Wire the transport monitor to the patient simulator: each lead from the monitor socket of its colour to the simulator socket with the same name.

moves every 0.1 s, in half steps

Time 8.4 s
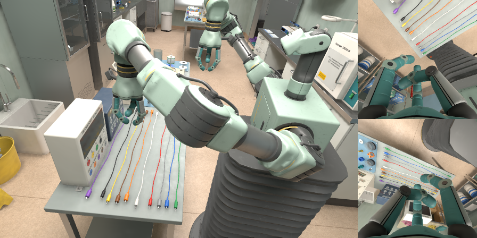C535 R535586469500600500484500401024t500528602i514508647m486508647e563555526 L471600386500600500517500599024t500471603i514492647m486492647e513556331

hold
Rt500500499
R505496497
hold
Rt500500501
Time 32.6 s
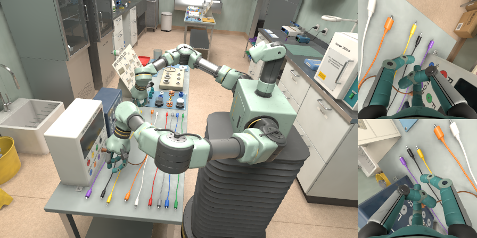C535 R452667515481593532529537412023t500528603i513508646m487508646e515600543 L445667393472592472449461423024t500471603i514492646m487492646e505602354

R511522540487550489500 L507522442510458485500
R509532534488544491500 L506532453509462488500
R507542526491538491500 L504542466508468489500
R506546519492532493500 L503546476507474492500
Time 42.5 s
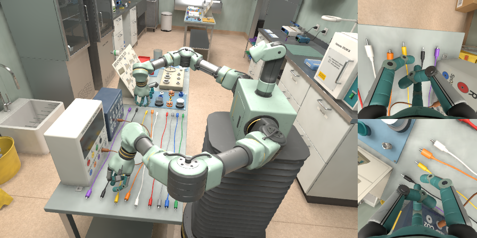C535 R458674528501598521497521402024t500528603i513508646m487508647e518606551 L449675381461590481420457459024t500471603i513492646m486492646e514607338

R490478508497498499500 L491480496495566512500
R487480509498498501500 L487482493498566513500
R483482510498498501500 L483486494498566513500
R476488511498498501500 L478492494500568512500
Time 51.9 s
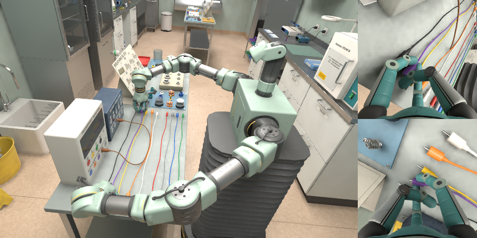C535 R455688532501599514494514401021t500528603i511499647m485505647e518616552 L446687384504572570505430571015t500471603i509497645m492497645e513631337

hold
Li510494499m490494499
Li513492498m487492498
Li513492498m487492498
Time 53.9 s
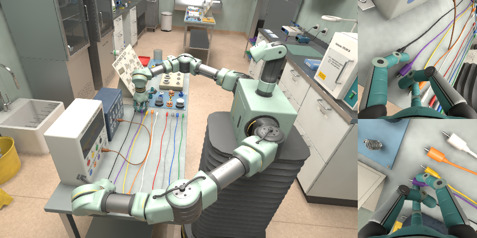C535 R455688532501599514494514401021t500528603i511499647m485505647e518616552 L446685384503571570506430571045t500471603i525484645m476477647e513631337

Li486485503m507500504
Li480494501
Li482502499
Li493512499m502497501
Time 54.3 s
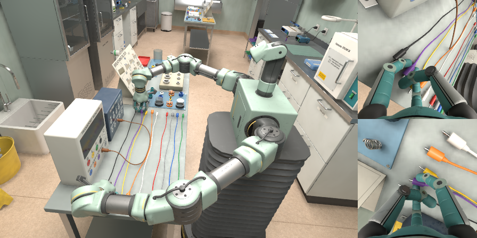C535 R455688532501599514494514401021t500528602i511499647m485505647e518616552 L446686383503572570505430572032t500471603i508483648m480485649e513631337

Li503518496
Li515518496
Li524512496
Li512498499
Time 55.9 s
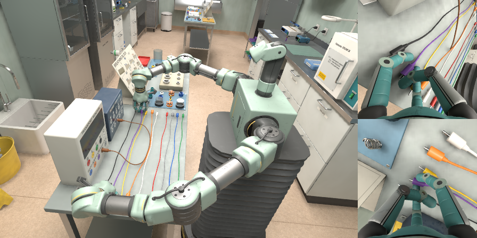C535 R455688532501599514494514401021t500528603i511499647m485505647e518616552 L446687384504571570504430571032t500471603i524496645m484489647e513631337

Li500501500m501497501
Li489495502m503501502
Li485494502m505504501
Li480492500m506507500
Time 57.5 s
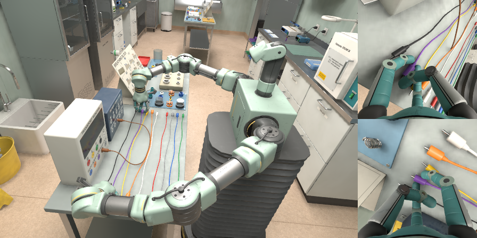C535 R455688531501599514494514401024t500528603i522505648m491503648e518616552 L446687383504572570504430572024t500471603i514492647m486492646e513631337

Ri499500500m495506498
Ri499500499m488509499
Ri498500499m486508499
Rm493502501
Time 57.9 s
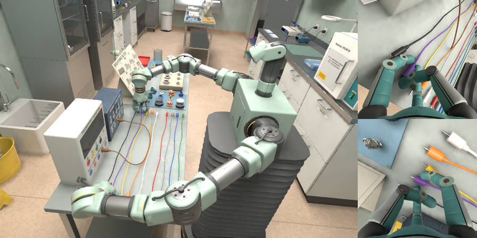C535 R455688532501599514494514401032t500529602i520505647m480510646e518616552 L446687384504572570505430572024t500471603i514492647m486492646e513631337

Ri500499500m500498501
Ri501500501m503497502
Rm506495502
Rm506494502
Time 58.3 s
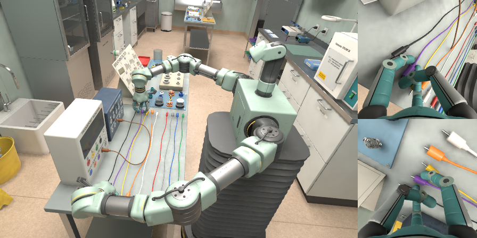C535 R455688531501599514494514401029t500528603i521505647m483506648e518616552 L446687383504572570505430572024t500471603i514492647m486492646e513631337

Rm506494501
Rm503497500
R505498502m499501498 L505496502500498500500
R512488498502502499500m493507498 L512488498500488500500
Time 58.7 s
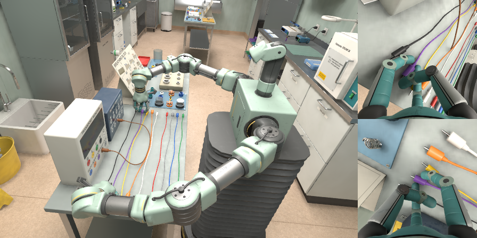C535 R455688532501599514494514401026t500529602i521505647m486503647e518616553 L446687384504572570504430572024t500471603i514492647m486492646e513631337

R520476496504502500500m489511498 L523478492500476500500
R529466491509504500500i500501500m495505500 L535470490500460500500
R539464488511504499500i499503500m500501501 L545468491500448500500
R543468487512506498500i498504500m502499501 L551470497500438500500e595480415
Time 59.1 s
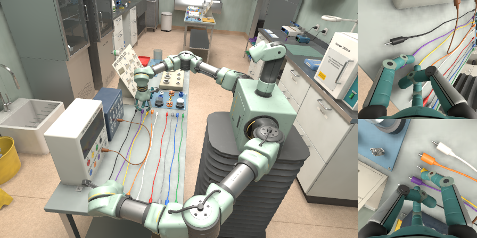C535 R460683530502598519492519402032t500528602i520506648m480510647e519612554 L451683382487572568487431571024t500471603i514492647m486492646e524630325

R546472488514506497500i498504499m502500500 L552472503500436500500e588474428
R544476489514506497500i499503499 L549474510500436500500
R543482490511504496500 L545478512500438500500
R541482491511504496500i500501500 L538478511502440499500
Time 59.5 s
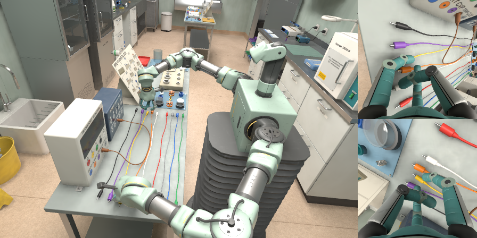C535 R468679528504596527490527404031t500528603i518510647m482510647e520608554 L458679382462572557461431561024t500471603i514492647m486492646e540625313

R541480491511506499500 L534478511502442499500
R543482490512506498500 L527480512502442499500
R543480490512506498500 L521480513502440499500
R544482492512506498500 L516480512500436500500
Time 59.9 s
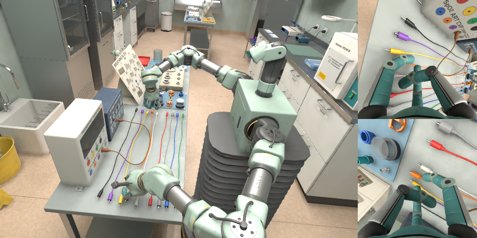C535 R475676526507594534487534407031t500528602i518510647m482510647e521604554 L463676384445572542442431544024t500471603i514492647m486492646e545622310

R544482489512506498500 L511480512500432500500
R543482490512506498500 L509480513500430500500
R535484490514506497500 L510482515501430502500
R526488493512506498500 L510484515501436502500
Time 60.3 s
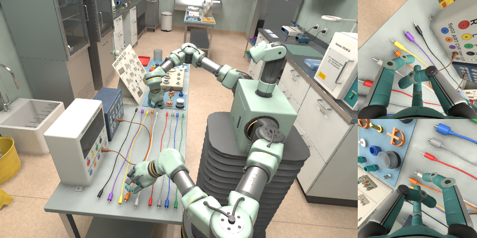C535 R481673525509591541484542411031t500528603i518510647m482510647e521601553 L464674385433572516430431517024t500472603i514492647m486492646e539623313

R515494494510504497500e491494484 L511492512501452502500e438470541
R507498496505502497500e488496482 L509496511500468500500e448438542
R503500496505502497500 L509500513500478500500e449396549
R501500497 L508498507500480500500e452372561
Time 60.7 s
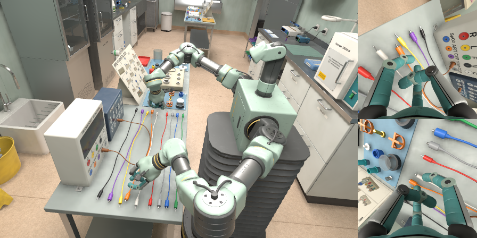C535 R482673524511589544483546413031t500529602i518510647m482510647e519600550 L465673387430572503428430502024t500471603i514492647m486492646e529614320

R501500497504502500500 L509498504500478500500e453368572
R499502498504502500500 L510498497499476498500e458380581
R494504497506502499500 L513502499499464498500e448406595
R488508495511504499500 L517506502499450498500e439454596
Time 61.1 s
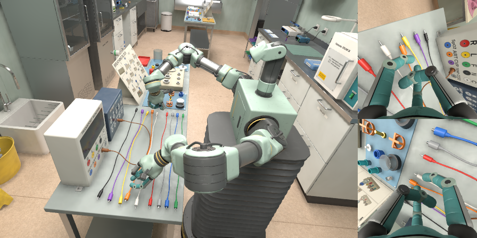C535 R482674523512587547482549414031t500528603i518510647m482510647e518600548 L467674386431572490429430490024t500471603i514492647m486492646e522593333

R480512493512506498500 L517512511500436500500e427490600
R476514490514506497500 L517516514500432500500
R475516491514506497500 L509516513499432498500
R475514491512506498500 L503514514499432498500
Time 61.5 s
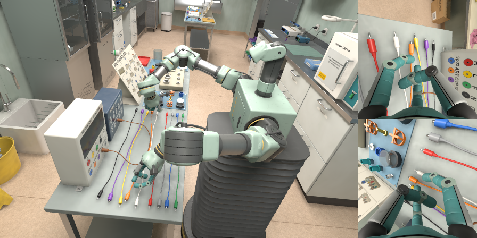C535 R477677522516583554480556420031t500529602i518510647m482510647e513601540 L469676387441572464438431463024t500471603i514492647m486492646e510592350

R475516491513506499500 L493514516500432500500
R475514491513506499500 L485514515500432500500
R476514490515504498500 L480514513500434500500
R480512493512504498500 L482514512500436500500
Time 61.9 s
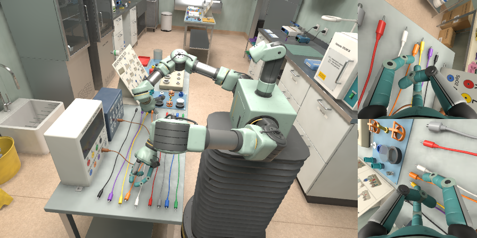C535 R472680521519578560478563425031t500528603i518510647m482510647e508604531 L467679389460572443459431441024t500471603i514492647m486492646e503596364

R484512493512504498500 L485512510500442500500
R489508497511504499500 L488508507500448500500
R494506497509504500500 L493504504500458500500
R496502497507504501500 L495502503500464500500
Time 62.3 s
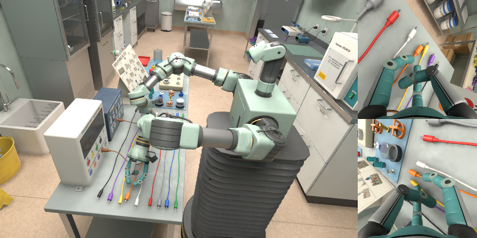C535 R470681520522574564477568430031t500528603i518510647m482510647e506606525 L465681390479572434478431431024t500471603i514492647m486492646e499601373

R499502498506502499500 L498502501500472500500
R499500498504502500500 L498500501500478500500
R502500499
L502498499500494500500
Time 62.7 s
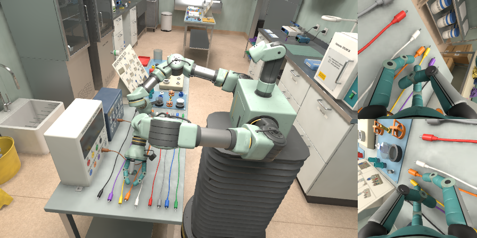C535 R470682520523572566476569432031t500528602i518510647m482510647e505607522 L464682390488572432487431429024t500471603i514492647m486492646e498603376

hold
hold
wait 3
L502498499
R500496500 L499498498
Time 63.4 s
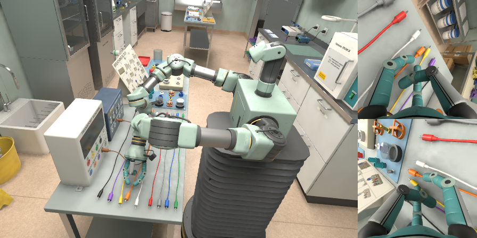C535 R470682520523572565476569432031t500528602i518510647m482510647e505607522 L464682390488572432487431429024t500471603i514492647m486492646e498603376

L498498497
hold
hold
hold
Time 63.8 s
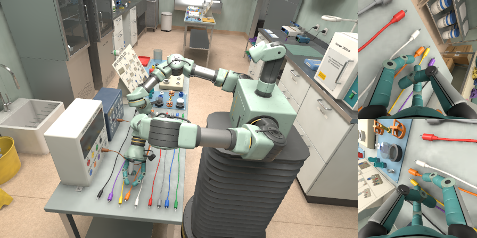C535 R469682520523572565476569432031t500528603i518510647m482510647e505607522 L464682390488572432487431429024t500471603i514492647m486492646e498603376

hold
Ri495498500m505498500
hold
Ri496498500
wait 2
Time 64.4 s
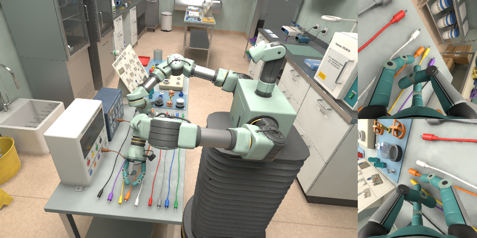C535 R469682520523572565476569432024t500528603i514508647m486508647e505607522 L464682390488572432487431429024t500471603i514492647m486492646e498603376

hold
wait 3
R505502504500490500500 L502502495
R509508509500480500500 L501508490501500502500
R511512512502474499500 L501512486
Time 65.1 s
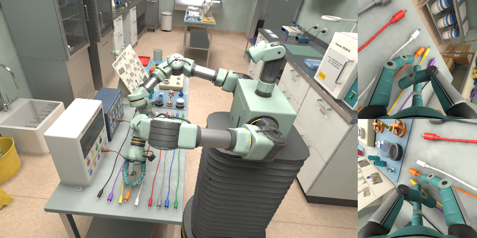C535 R470683521519572567480569431024t500528603i514508647m487508647e505607523 L464683389488572432487431429024t500471603i514492647m486492646e498604375

R513512511502472499500 L501512486
R511512512500472500500 L501510486
R512512514500474500500 L501512486
R510514517500482500500 L499514482
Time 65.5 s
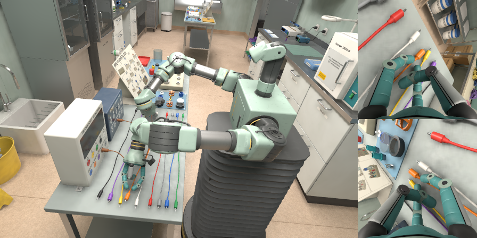C535 R471685523508572569492570429024t500528602i514508647m487508647e507606528 L464685387488572432488431429024t500471603i514492647m486492646e498605373

R506516519 L500516479
R505516518 L500516479
R502512512 L501512486
R504508507 L501506493
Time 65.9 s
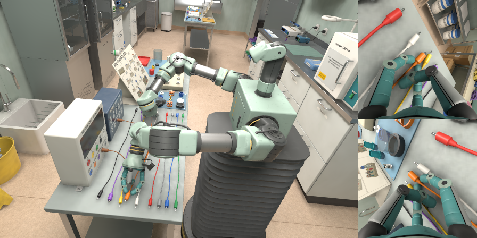C535 R472688526505572570495570429023t500528603i513507646m487507646e507608530 L463688384488572432488431429023t500471603i513494646m487493646e498607371

R503504505i500501500m499501500 L501504497i500498501m500499501
Ri501503501m498503501 Li501496502m499497502
Ri502505502m497505502 Li501494503m499495503
Ri503507503m496507503 Li502492503m498493504
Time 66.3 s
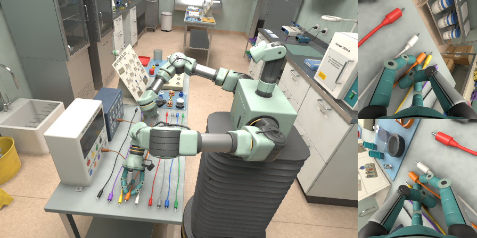C535 R472688526505572570495570429021t500528603i512506646m487506646e507608530 L463688384488572432488431429021t500472603i513494646m488494646e498608371

Ri504508503m496508503 Li490500499m509501499
Ri505509504m495509504 Li479508488m521508488
Lm519508488
Li483504490m517504490
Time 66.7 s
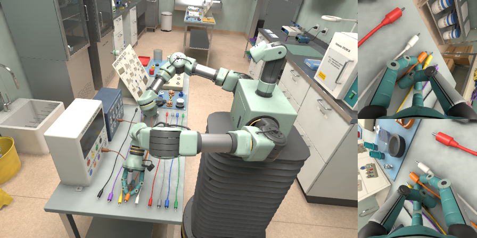C535 R472688526505572570495570429022t500528602i512507647m488507646e507608531 L463689383488572432487431429015t500471603i509498645m491498645e498608371

Li484501492m516501492
hold
hold
hold
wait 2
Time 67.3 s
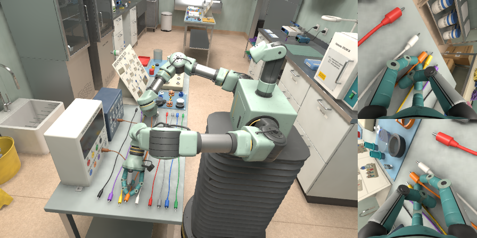C535 R472688526505571570495570429022t500528603i512507647m488507647e507608530 L463689383488572432488431429015t500471603i509498645m491498645e498608371

Ri482489489m518489489
Ri481489488m519489488
Ri483490489m516490489
Ri485498492m514497492
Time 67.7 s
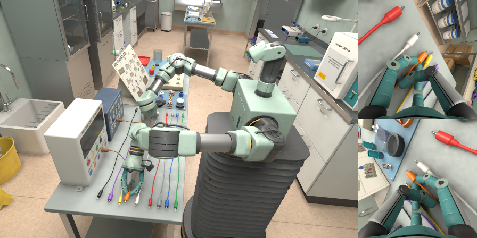C535 R472689526506572570495570429015t500528602i509500644m491500644e507608531 L463689383488572432487431429015t500471603i509498645m491498645e498608371

Rm514500493
hold
hold
hold
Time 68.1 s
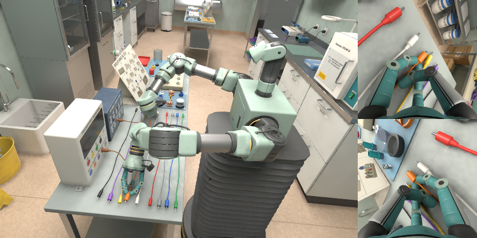C535 R472689526505572570495570429015t500528603i509500644m491501644e507608531 L463689383488572432488431429015t500472603i509498645m491498645e498608371

hold
hold
R512478493500496500500 L515478506498504501500
R525456484500492500500 L526456513498508501500
R543430470500484500500 L545430523500516500500
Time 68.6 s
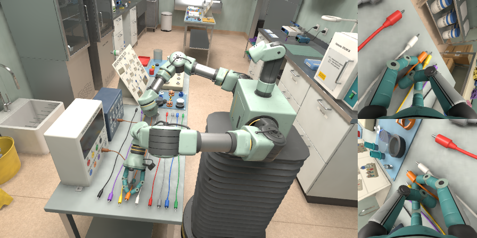C535 R473686525504572570496570429015t500528602i509500644m491501644e508606531 L464686384486572432486430430015t500471603i509498645m491498645e499605371

R556418460500476500500 L559418529500522500500
R561414446500462500500 L566414532500534500500
R556420437499452498500 L562420534500544500500
R536440430499444498500 L540440531500552500500
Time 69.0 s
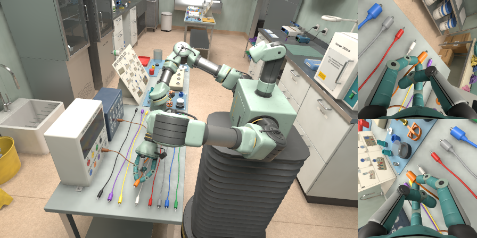C535 R482672517490572569511570429015t500528603i509500644m491501644e512593531 L474672390474572436474430433015t500471603i509498645m491498645e503593369

R510460428499442498500 L515460524500556500500
R487480427500440500500 L492480518500556500500
R473488426500440500500 L477488517500556500500
R466494425499440498500 L470494516500556500500
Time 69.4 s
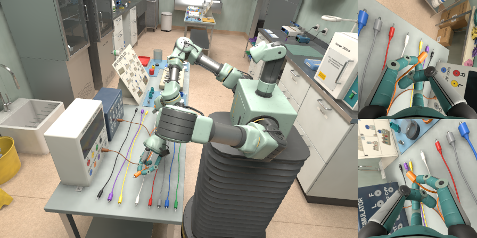C535 R481667504466572561535569437015t500528602i509500644m491501644e512587526 L474667394454572448453430446015t500471603i509498645m491498645e506587365

R464494426499440498500 L468494516500556500500
R459496427499440498500 L463496516500556500500
R454500425498440501500 L460498518498556501500e515506457
R446506423498440501500 L451504523498556501500e512514459
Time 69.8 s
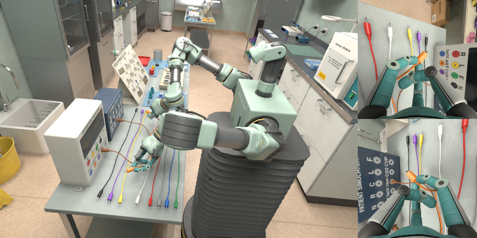C535 R473667490448573545556569454015t500528602i509500644m491501644e511586523 L467667397439572466437430465015t500471603i509498645m491498645e509587358

R438512420498440501500 L443510525500556500500e510524460
R428518423500442500500 L433516528500554500500
R424522428500446500500 L429520528501550502500
R422526438498452501500 L428526526501544502500
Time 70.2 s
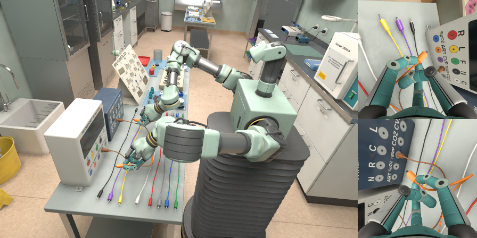C535 R460670476436573524569569476015t500528603i509500644m491501644e509591521 L456670403432572487429430488015t500472603i509498645m491498645e510591351

R425528450498460501500 L428528524501536502500
R433528466498470501500 L436526517500528500500
R443526479498478501500 L444524515500522500500e489532501
R456520486498484501500 L457518510501516502500
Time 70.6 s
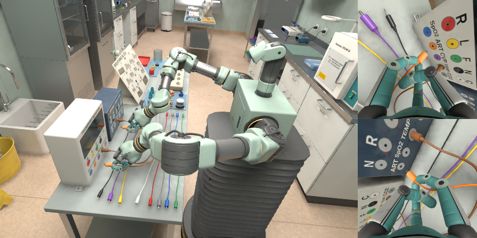C535 R447675468432573510572568491015t500528602i509500644m491501644e506599521 L444675407430572501428430501015t500471603i509498645m491498645e509598349

R466514492498488501500 L468514508501510502500
R482508496 L484508504501506502500
hold
hold
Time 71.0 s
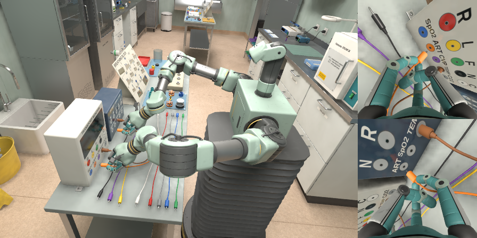C535 R442678467432573506573568494015t500528603i509500644m491501644e506603522 L439677408430571505429430505015t500471603i509498645m491498645e508601349

L503496501
hold
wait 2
L502498503
hold
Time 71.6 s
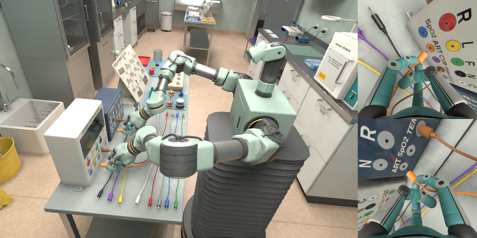C535 R442678467432573506573568494015t500528602i509500644m491501644e506603522 L439677408430571505429430504015t500471603i509498645m491498645e508601349

hold
hold
R492498502499500498500 L492498502498502497500
R483500502500500496500 L484498504498502492500
R479500503 L478496505
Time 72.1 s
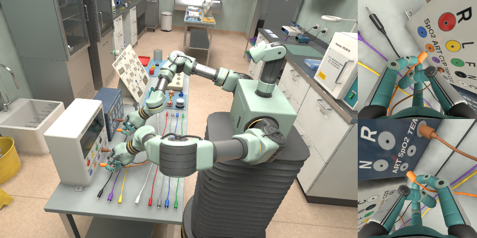C535 R441678467432574506573568494015t500528603i509500644m491501644e506603522 L438678408431573505428431506015t500472603i509498645m491498645e507601350

R483500502 L482496505
R486498503 L483496502
R485496502 L487498501
L489496501
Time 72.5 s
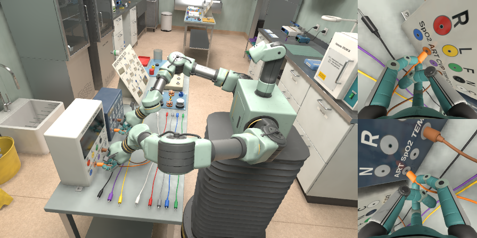C535 R438678467433574506574567494015t500528602i509501644m491501644e505604521 L434678409433574505426433506015t500471603i509498645m491498645e506601352

R494496501
hold
hold
hold
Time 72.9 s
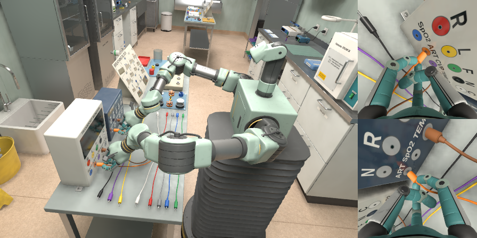C535 R437678467433574506574567494015t500528602i509502644m491502644e505605521 L434677409433574505426433506016t500471603i509496645m491497646e506601352

R490498503 L490498499
R482498505 L483496498
R475494505e498502492 L474494498
R471492505 L470492500
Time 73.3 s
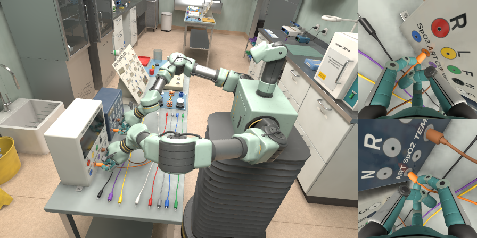C535 R436678467434575506574567494016t500528603i509504645m491505644e505605521 L433677409433574505426433506017t500471603i508494646m491494646e506602353

R466490505 L466490501
R463490504i485493491m514493492 L464490501i485508491m516508491e492498518
R466490505 L466488501i485509491m516509491
Ri485490491 L473490501
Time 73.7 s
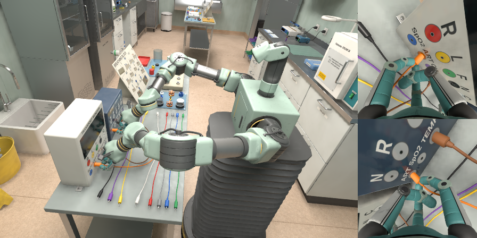C535 R434676467434575506575566494021t500528602i509510645m491510645e505605519 L430676409434575505425434506022t500471603i509489646m491489646e505601355

R489500504 L488496500m516510491
R500506504499500503500 L502504499
R509508504 L509508500
R512506505 L513506499
